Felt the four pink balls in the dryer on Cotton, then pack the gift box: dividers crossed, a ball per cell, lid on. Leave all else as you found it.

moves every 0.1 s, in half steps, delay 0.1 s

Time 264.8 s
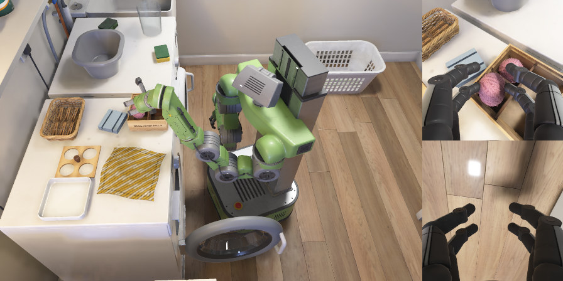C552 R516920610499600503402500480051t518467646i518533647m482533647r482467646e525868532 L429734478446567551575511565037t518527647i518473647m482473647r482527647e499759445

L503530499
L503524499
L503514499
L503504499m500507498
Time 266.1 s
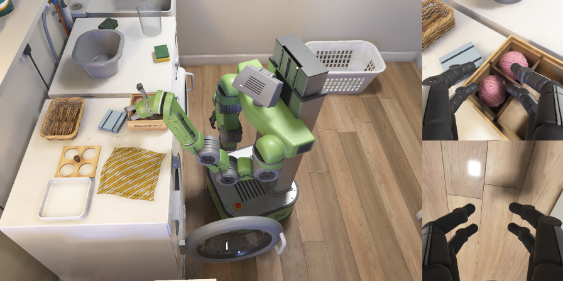C552 R516920610499600503402500480051t518467646i518533647m482533647r482467646e525868532 L429740478446567551575511565053t518535647i518466647m482467646r482533646e499766445

hold
hold
L503480499t500505500i500496500m500495500r500504500
L505460499502500501500t500510500i500490500m500489500r500510500
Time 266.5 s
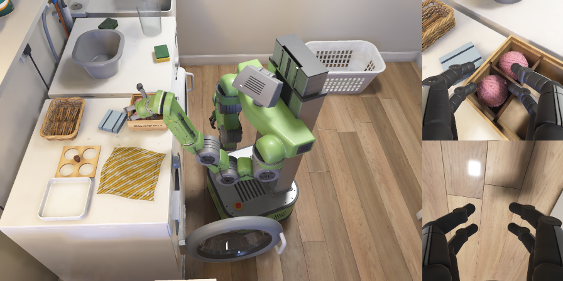C552 R516920610499600503402500480051t518467646i518533647m482533647r482467646e525868532 L429740478446567551575510565054t518535647i518465647m482466646r482535647e499766445

L529442498505502503500t500515500i500485500m500485500r500515500
L558436496510504506500t500512500i500487500m500487500r500513500
L588448495518508508500
L605468493524510511500
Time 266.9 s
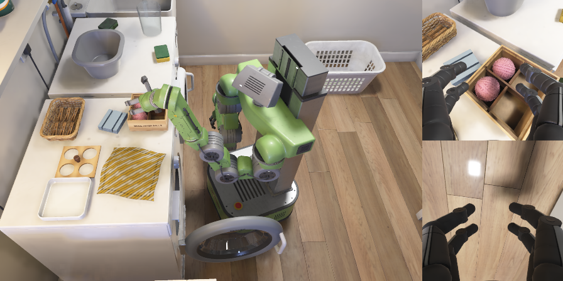C552 R516920610499600503402500480051t518467646i518533647m482533647r482467646e525868532 L436728478446563556576509564083t518550647i518451647m482451646r482549647e503758444

Re500498500 L612480493525510509500e544550467
Re500496500 L614482494525510509500e530552467
L615482496525512509500
L615488496525512509500
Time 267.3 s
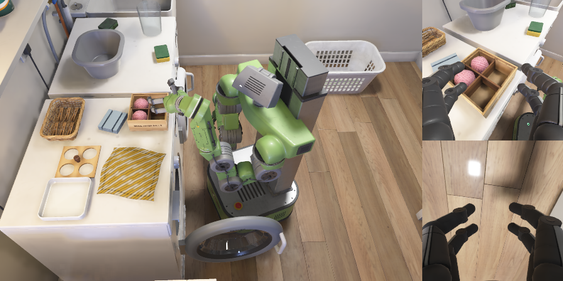C552 R516920610499600503402500480051t518467646i518533647m482533647r482467646e525867532 L459724477445547569580505560086t518551647i518449647m482449646r482551647e512767438

L613504500523510508500
L606528503521508507500
L584562511517506507500
L557590517511502504500
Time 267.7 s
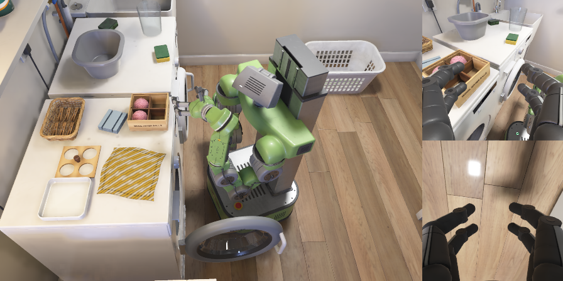C552 R516920610499600503402500480051t518467646i518533647m482533647r482467646e525867532 L483728478446530579583501556086t518551647i518449647m482449646r482551647e515786428

L528606520504498500500
L507612520499496497500
L498614520498496496500
L496614519498494496500
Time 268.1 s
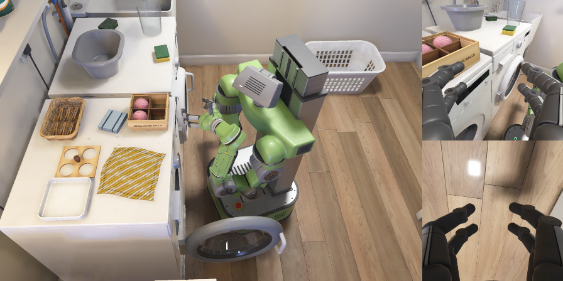C552 R516920610499600503402500480051t518467646i518533647m482533647r482467646e525867532 L486747482444527578581500559086t518551647i518449647m482449646r482551647e515804430

L495614520498494496500
L495612520497494498500
L495610520497494498500
L496610519495494497500
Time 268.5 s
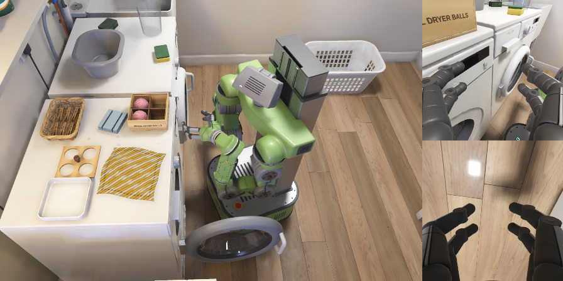C552 R516920610499600503402500480051t518467646i518533647m482533647r482467646e525867532 L485771486440528575578500562086t518551647i518449647m482449646r482551647e520827438

L496612519495494497500
L495612518497494498500
L495610520498494496500
L495610520498492496500
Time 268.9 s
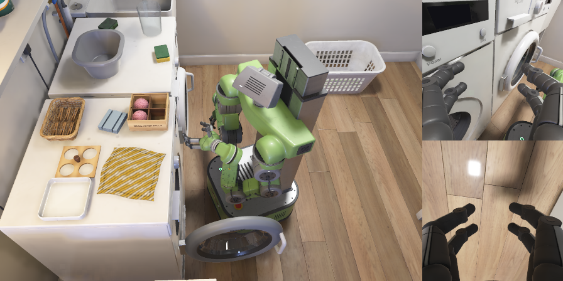C552 R516920610499600503402500480051t518467646i518533647m482533647r482467646e525867532 L483795490437530571575500566086t518551647i518449647m482449646r482551647e531849444

Re500498500 L495612520e611578508
L495614520498494499500
L494614515497492498500e646540482
L494610510497490498500e644518469
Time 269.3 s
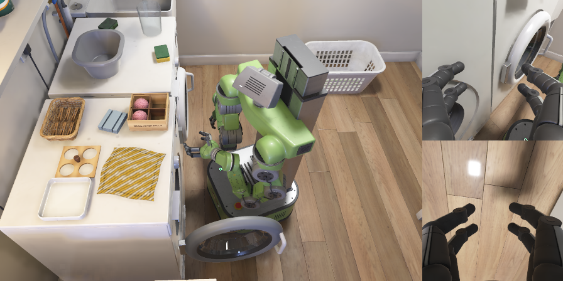C552 R516920610499600503402500480051t518467646i518533647m482533647r482467646e525867532 L482821495434532567571500570086t518551647i518449647m482449646r482551647e559868445

L494610494496488495500e639494466
Re500508500 L494606474495486493500e618482471
L495588444492484491500e600472490
Re500502500 L495568419491480488500e577466514
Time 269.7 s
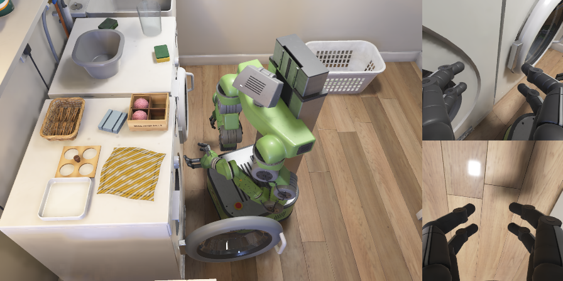C552 R516920610499600503402500480051t518467646i518533647m482533647r482467646e525867532 L481841491430538561566499576086t518551647i518449647m482449646r482551647e580867440

L495544403490478485500
L495530396489478482500
L487526398491474483500
L477526406491468483500
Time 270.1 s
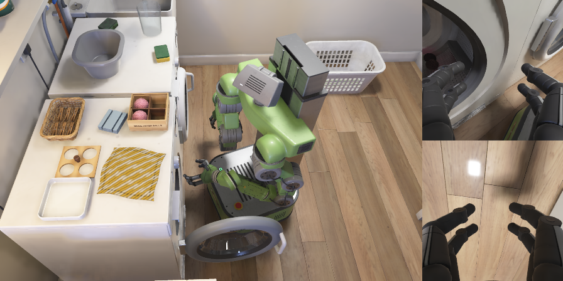C552 R516920610499600503402500480051t518467646i518533647m482533647r482467646e525867532 L480850471427549547553499585086t518551647i518449647m482449646r482551647e590861447

L467528424492464486500
L460528440495462488500
L457528455496460491500
L454526464498460492500
